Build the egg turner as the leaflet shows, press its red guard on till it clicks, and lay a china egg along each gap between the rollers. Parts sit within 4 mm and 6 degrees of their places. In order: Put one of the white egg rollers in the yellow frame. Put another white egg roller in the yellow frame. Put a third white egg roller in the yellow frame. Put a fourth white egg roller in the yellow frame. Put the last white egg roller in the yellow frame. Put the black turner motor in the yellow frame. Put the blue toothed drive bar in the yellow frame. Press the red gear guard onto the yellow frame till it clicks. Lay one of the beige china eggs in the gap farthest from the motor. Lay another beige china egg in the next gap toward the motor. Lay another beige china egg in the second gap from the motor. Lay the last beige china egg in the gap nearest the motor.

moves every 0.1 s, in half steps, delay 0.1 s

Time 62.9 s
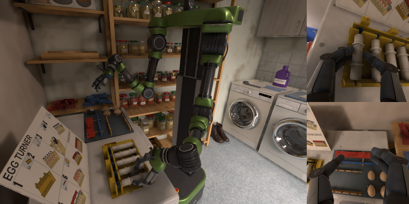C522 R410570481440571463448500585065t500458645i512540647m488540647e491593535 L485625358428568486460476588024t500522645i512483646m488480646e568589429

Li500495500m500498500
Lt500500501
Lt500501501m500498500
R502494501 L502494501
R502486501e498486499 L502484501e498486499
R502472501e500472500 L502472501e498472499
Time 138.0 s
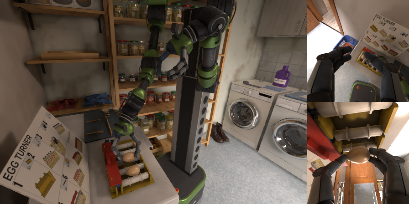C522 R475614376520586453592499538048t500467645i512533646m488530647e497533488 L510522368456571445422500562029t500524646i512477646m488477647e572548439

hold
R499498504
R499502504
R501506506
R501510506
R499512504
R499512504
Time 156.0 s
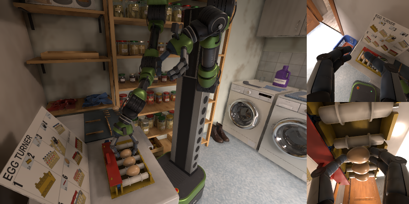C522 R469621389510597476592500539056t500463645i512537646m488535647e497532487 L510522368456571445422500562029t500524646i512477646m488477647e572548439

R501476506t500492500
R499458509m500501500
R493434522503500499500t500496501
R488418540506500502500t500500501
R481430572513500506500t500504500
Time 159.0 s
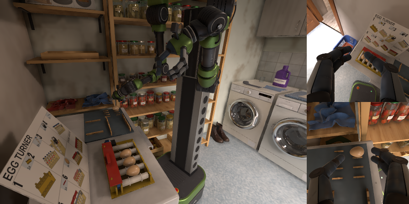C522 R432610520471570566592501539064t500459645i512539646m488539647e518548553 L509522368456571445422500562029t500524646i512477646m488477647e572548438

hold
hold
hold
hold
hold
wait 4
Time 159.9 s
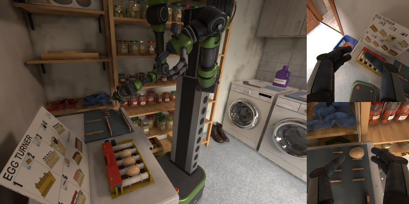C522 R432612521471569566592501539064t500459645i512539646m488539647e519548553 L509522368456571445422500562029t500524646i512477646m488477647e572548438

R495512504
R489528509
R483542515
R481548518
R482550519
R490548519499498502500
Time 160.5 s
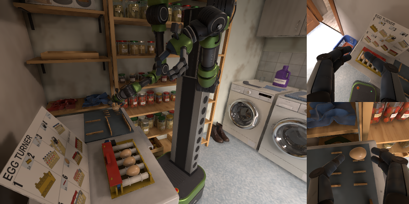C522 R429618522471569566592501539064t500459645i512539646m488539647e518549551 L509522368456571445422500562029t500524646i512477646m488477647e572548438

R493540517
R496532514
R496518509
R499508504500500500500
hold
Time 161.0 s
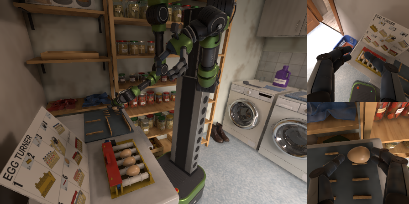C522 R427626526470569566592502540064t500459645i512539646m488539647e517549548 L509522368456571445422500562029t500524646i512477646m488477647e572548438

R502500501t500504500i500496500m500496500
Rt500505500i500495500m500495500
Rt500505500
Rt500505500i500495500m500495500
Rt500505500i500495500m500495500
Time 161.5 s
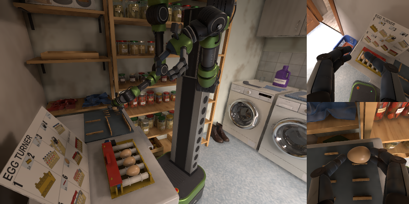C522 R427626526470569566592501540056t500463645i512536646m488536647e516549548 L509522368456571445422500562029t500524646i512477646m488477647e572548438

Rt500505500i500499500m500495500
Rt500499500i500501500m500495500
Rt500499500m500495500
Rm500499500
Rt500504500i500497500m500498500
Rt500508499i500495499m500496499
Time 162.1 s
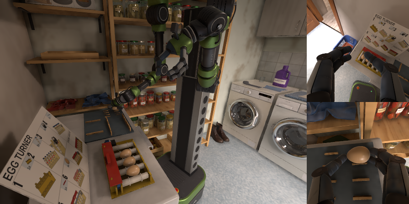C522 R427626526470569566592501540050t500466645i512535647m488531647e516549548 L509522368456571445422500562029t500524646i512477646m488477647e572548438

Rt500510498i500493499m500493498
R501498503i500493499
R501482503t500509498i500492499m500492498
R502462501m500492499
R503434495t500508499
R507418483498500499500
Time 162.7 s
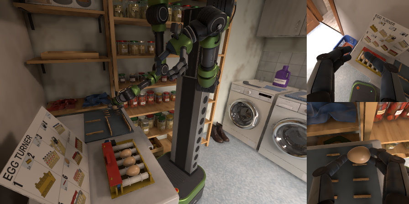C522 R427623526470569566592502540048t500468645i512534646m488531646e517549549 L509522368456571445422500562029t500524646i512477646m488477647e572548438

R515420455491500496500
R525436423481500492500
R532460397474500488500
R536480380473500487500
R538492374471502486500
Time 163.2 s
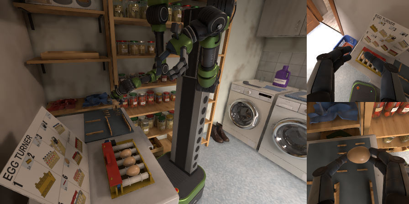C522 R431609511473578557592502540048t500467645i512534646m488530647e517549551 L509522368456571445422500562029t500524646i512477646m488477647e572548438

R539496372470502487500
R539498372470502487500
R539498372468500486500
R539498372469500485500
R541498373469500485500
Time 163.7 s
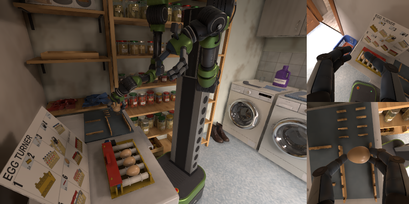C522 R440609483482590539592502539048t500467645i512534646m488530647e510550543 L509522368456571445422500562029t500524646i512477646m488477647e572548438

R539496372469500485500
R539496372468500486500
R538496374470500487500
R540498375470500487500
R540498375470500487500
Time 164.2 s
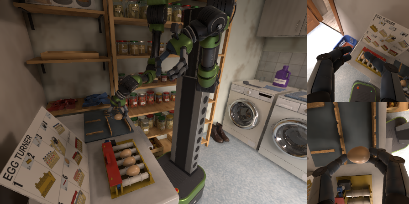C522 R448609454491598518592501539048t500467645i512534646m488530647e504549531 L509522368456571445422500562029t500524646i512477646m488477647e572548439

R540496375468500486500
R538496374468500486500
R537496376468500486500
R538498374470500487500
R538498377470500487500
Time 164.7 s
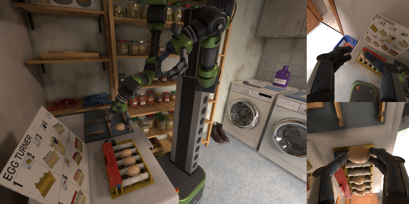C522 R457609425501600495592500539048t500467645i512534646m488530647e500547518 L509522368456571445422500562029t500524646i512477646m488477647e572548439

R536504385471500486500
R530510400473500487500
R522524431481500492500
R513534463
R506528487496500499500
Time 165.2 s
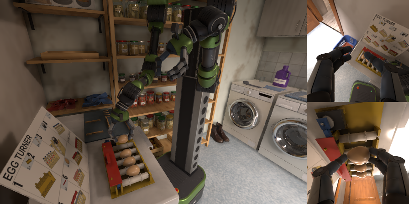C522 R464611403510597478592499539048t500467645i512534646m488530647e498542504 L510522368456571445422500562029t500524646i512477646m488477647e572548439

hold
hold
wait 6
R498498503
hold
hold
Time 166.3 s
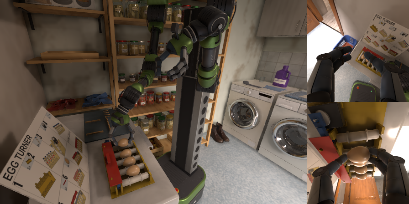C522 R464614401510597477592500539048t500467645i512534646m488530647e497541502 L510522368456571445422500562029t500524646i512477646m488477647e572548439

R501496503
hold
hold
R501500503
R501504503
R499508502
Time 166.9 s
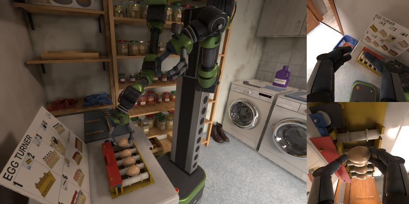C522 R464614401510597477592500539048t500467645i512534646m488530647e497541502 L510522368456571445422500562029t500524646i512477646m488477647e572548439

R499510502
R499512502
R499512504
R499512504
R501512503
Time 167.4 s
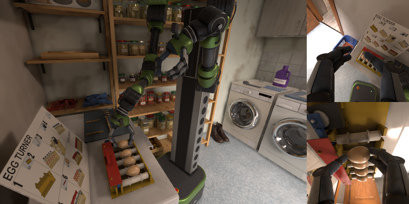C522 R464617401510597477592500539048t500467645i512534646m488530647e497541502 L510522368456571445422500562029t500524646i512477646m488477647e572548439

R501512503
R501512503
R501512503
R501512503
R501508503
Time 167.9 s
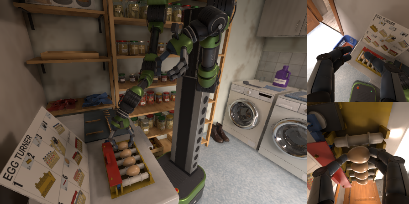C522 R464620401510597477592500539048t500467645i512534646m488530647e497540501 L510522368456571445422500562029t500524646i512477646m488477647e572548439

hold
hold
R501502503
Ri500494499m500494499
Rt500504500i500497500m500497500
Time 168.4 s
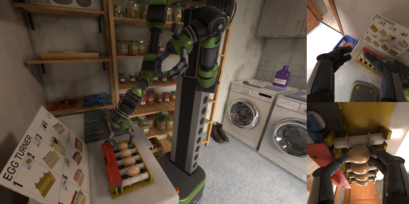C522 R464621401510597476592500539048t500467645i512533646m488530646e497540500 L510522368456571445422500562029t500524646i512477646m488477647e572548439

Rt500499500i500501500m500501500
Rt500498500i500502500m500502500
R501500503t500498500i500502500m500503500
hold
Rm500502501
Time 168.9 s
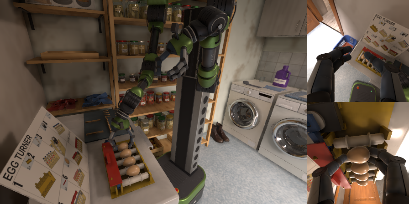C522 R464621401510597476592500539052t500465645i512535647m488532646e497540500 L510522368456571445422500562029t500524646i512477646m488477647e572548439

Rt500496500i500502500m500503500
R501496503t500498500i500499500m500501500
R501494506t500493500i500504500m500507500
R504492505t500492500m500506500
R503480507t500494500
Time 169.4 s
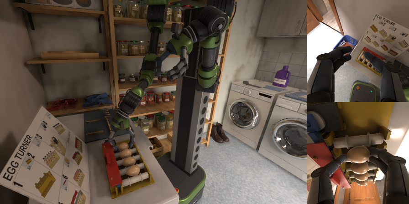C522 R464621401510597477592500539058t500461645i512537647m488536647e497540500 L510522368456571445422500562029t500524646i512477646m488477647e572548439

R502462508i500501500m500501500
R498436518498500499500t500490500i500509500m500508500
R499414531497500498500t500488500i500514500m500514500
R501408556487500494500t500490500
R507414587476500489500
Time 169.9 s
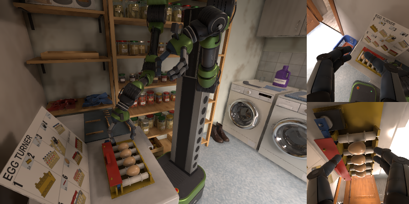C522 R464609404511596475592500539082t500448646i512548647m488548647e498543506 L510522368456571445422500562029t500524646i512477646m488477647e572548439

R513426611467500485500
R515434623463500483500
R516438621463500483500
R515444615465500484500
R514452598470500487500
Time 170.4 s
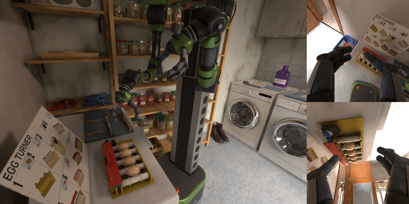C522 R467593427520586453592499539090t500446646i512553647m488553647e506550536 L510522368456571445422500562029t500524646i512477646m488477647e572548439

R511464577476500489500
R507476550484500492500
R504488527
hold
hold
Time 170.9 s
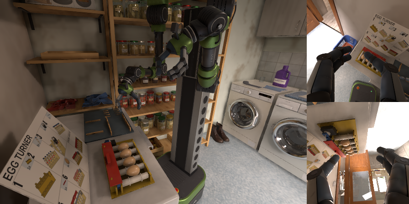C522 R469586440526577441592499539090t500446646i512553647m488553647e515549553 L509522368456571445422500562029t500524646i512477646m488477647e572547438

hold
hold
hold
hold
R503500502
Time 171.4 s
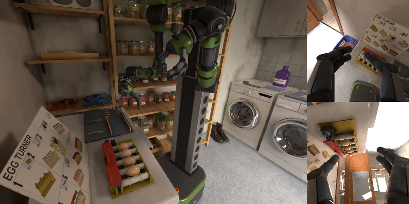C522 R469587440526577441592499539090t500446646i512553647m488553647e516549553 L509522368456571445422500562029t500524646i512477646m488477647e572548438

hold
hold
hold
hold
hold
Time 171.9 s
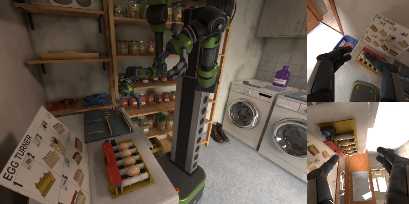C522 R469587440526577441592499539090t500446646i512553647m488553647e516549553 L509522368456571445422500562029t500524646i512477646m488477647e572548438

done
